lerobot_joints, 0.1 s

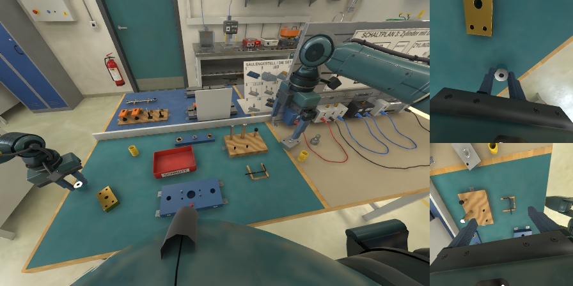R joints 97 62 -84 104 96 -100 129, 444 -304 233, 1 0 -100, -100 -8 -1, 110. L joints 98 67 -122 88 -86 65 -130, 456 434 44, 1 0 -100, -51 86 -1, 29. Torso joints 432. Base. Head -10 45. Camera 110 -13 520, 70 -12 -71, -17 -99 0
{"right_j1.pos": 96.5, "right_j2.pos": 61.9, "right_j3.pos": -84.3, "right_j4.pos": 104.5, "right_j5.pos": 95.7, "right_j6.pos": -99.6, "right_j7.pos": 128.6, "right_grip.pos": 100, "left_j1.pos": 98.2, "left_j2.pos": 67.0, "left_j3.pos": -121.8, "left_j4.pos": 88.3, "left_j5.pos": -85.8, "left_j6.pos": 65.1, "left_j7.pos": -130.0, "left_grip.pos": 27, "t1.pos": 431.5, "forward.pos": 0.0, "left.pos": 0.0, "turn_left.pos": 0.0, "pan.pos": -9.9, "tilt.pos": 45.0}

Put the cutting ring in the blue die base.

{"right_j1.pos": 96.4, "right_j2.pos": 61.9, "right_j3.pos": -84.3, "right_j4.pos": 104.4, "right_j5.pos": 95.6, "right_j6.pos": -99.5, "right_j7.pos": 128.6, "right_grip.pos": 100, "left_j1.pos": 101.2, "left_j2.pos": 67.2, "left_j3.pos": -121.1, "left_j4.pos": 96.6, "left_j5.pos": -88.0, "left_j6.pos": 68.3, "left_j7.pos": -121.6, "left_grip.pos": 0, "t1.pos": 432.5, "forward.pos": -0.1, "left.pos": 0.1, "turn_left.pos": 0.0, "pan.pos": -9.9, "tilt.pos": 45.0}
